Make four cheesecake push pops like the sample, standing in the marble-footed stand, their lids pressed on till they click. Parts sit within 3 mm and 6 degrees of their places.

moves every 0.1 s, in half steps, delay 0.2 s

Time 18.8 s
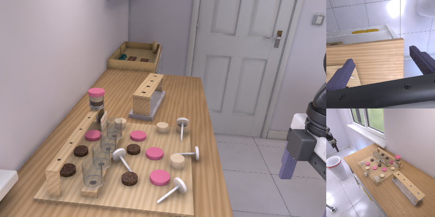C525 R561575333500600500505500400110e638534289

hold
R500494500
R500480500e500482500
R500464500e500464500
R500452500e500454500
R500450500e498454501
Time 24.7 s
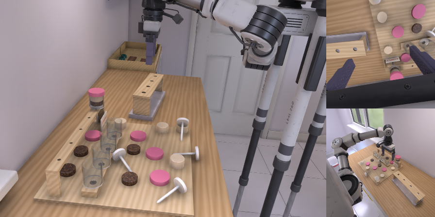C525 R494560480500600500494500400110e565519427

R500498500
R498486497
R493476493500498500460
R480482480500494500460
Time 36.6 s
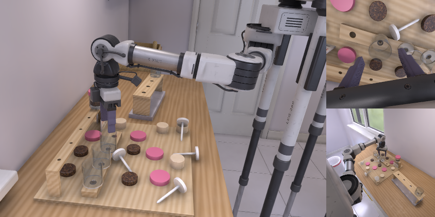C525 R466601431501600500543500410068e555548424

R501528502
R501554502
R501560502
R500546500
R500524500
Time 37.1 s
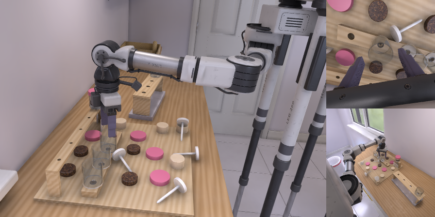C525 R466606432501600500543499410068e555551424

R500508500
hold
R500500500501498502477
hold
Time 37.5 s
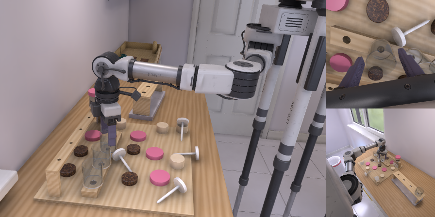C525 R466613432501600500543500410068e556554423

R500500500500500500500
hold
hold
hold
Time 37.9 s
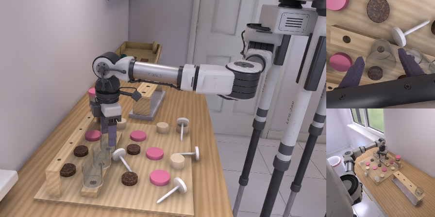C525 R466613432500600500544500410068e556554423

hold
hold
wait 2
R500486500
R501468502
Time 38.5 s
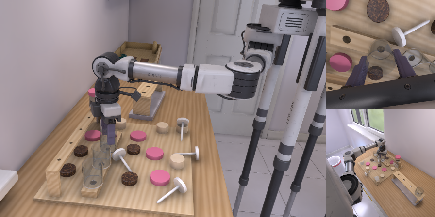C525 R466613432501600500544500410051e556554423

R503450508
R505438518
R511430550
R519430581
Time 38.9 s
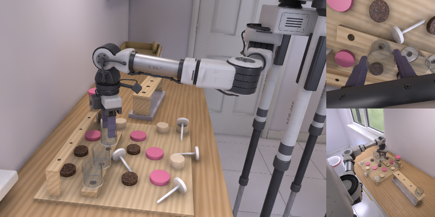C525 R466605433500600500544500410051e556551423

R526434605
R529442617
R532450625
R531456628
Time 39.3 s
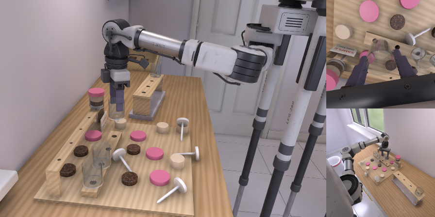C525 R470591451500600500544500410051e556543424

R532464630
R532468632
R532472632
R533476634
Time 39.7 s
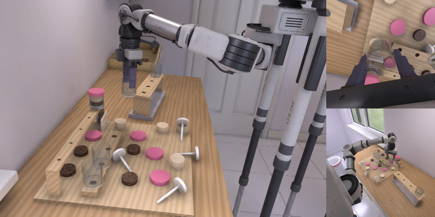C525 R477582477500600500544500410051e552537427

R533482634
R533484634
R533490634
R533496634
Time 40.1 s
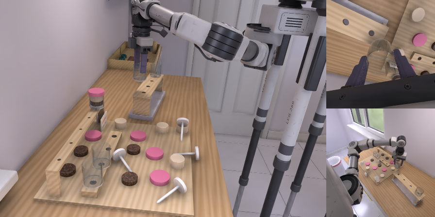C525 R484577505500600500544499410051e542531435

R532506632
R529514624
R525530601
R519540573
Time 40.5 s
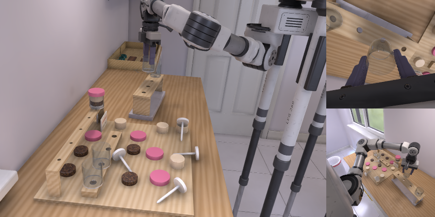C525 R491577533501600500544499410051e529527449

R511538543
R505530518
R501516504
R499506498
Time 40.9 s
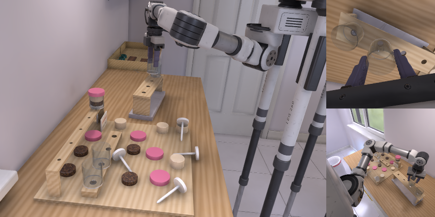C525 R495584547501600500544500410051e520528460

R499500498
hold
R500500500
R500504500
R499510498
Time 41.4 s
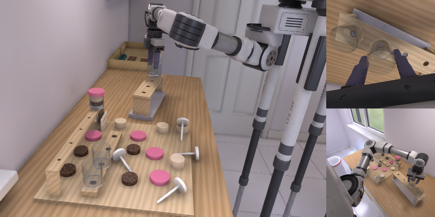C525 R495585547501600500544500410051e520529460

R499512498
R499512498
R500512500
R500512500
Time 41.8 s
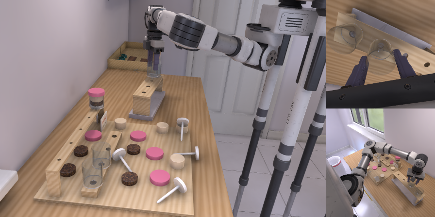C525 R495587547501600500544500410051e520530460

R500510500
R500510500
R500512500
R500512500
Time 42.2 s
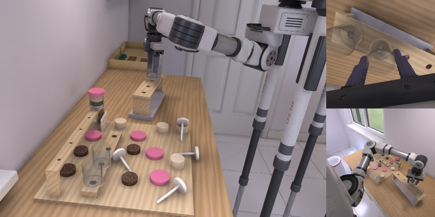C525 R495590547501600500544500410051e520531460

R500512500
R500512500
R500510500
R500506500
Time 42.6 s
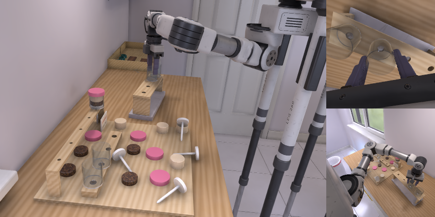C525 R495592547501600500544500410051e519532460

hold
hold
R500502500500500500513
hold
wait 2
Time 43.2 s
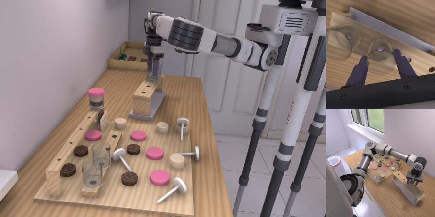C525 R495593547501600500544500410051e519532460

hold
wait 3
R500486500
R499472498
R499460496
